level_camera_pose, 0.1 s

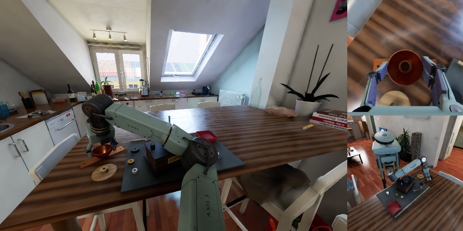R -321 316 443, -32 90 31, 70 0 72, 78. Base. Head 13 19. Camera 353, 0 33 95, 100 0 0
R420579361468590531570500572078 B500500500 E500500

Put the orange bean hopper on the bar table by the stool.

R420579361468590530570500572093
